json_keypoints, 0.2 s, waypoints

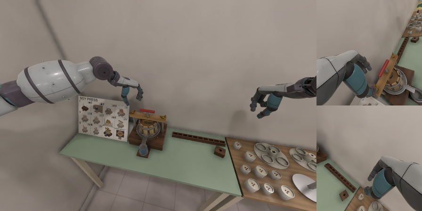R 592 -402 404, 0 1 -100, 100 9 0, 11, tips 22 36 153, 23 80 155, 8 54 93. L 696 219 347, 2 0 -100, -77 64 -1, 58, tips 22 -19 153, 33 -97 154, 9 -97 154. Base. Head 6 38. Camera 155 8 746, 78 8 -62, 11 -99 0
{"right": {"points": [591.9, -402.7, 524.0, 576.9, -403.1, 403.9, 607.6, -400.2, 404.0], "thumb": [21.6, 35.8, 153.2], "index": [23.1, 80.2, 154.7], "middle": [8.1, 53.9, 92.6]}, "left": {"points": [693.6, 219.1, 466.9, 665.8, 243.7, 346.4, 725.3, 193.9, 347.4], "thumb": [21.7, -19.2, 153.2], "index": [33.5, -97.3, 154.3], "middle": [8.9, -97.1, 154.5]}, "base": [0.0, 0.0, 0.000], "head": [0.106, 0.667]}

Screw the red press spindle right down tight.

{"right": {"points": [592.0, -401.9, 524.2, 576.9, -402.5, 404.2, 608.0, -399.6, 404.3], "thumb": [21.4, 35.3, 152.7], "index": [23.0, 79.9, 154.6], "middle": [8.0, 53.9, 92.6]}, "left": {"points": [690.3, 284.9, 473.4, 653.7, 310.2, 353.2, 727.9, 259.3, 353.6], "thumb": [21.4, -13.0, 153.0], "index": [33.6, -102.9, 154.4], "middle": [8.8, -103.1, 154.4]}, "base": [0.1, 0.0, 0.000]}
